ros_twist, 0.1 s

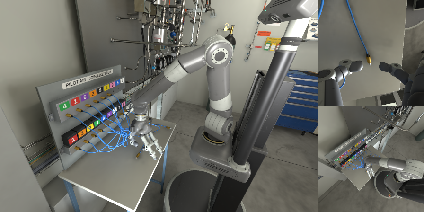R 420 230 782, -8 14 -99, -98 17 10, 37, tips 0 -31 158, 30 123 159, 0 29 160, -30 125 157. Camera 97 750 1353, 36 -82 -45, -90 -43 6

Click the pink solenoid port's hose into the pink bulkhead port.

twist: {linear: {x: 0.013, y: 0.003, z: -0.032}, angular: {x: -0.03, y: 0.02, z: 0.00}}
gripper: {position: 0.037}
thumb: {thumb_x: 0.000, thumb_y: 0.000, thumb_z: 0.000}
index: {index_x: 0.000, index_y: 0.000, index_z: 0.000}
middle: {middle_x: 0.000, middle_y: 0.000, middle_z: 0.000}
ring: {ring_x: 0.000, ring_y: 0.000, ring_z: 0.000}
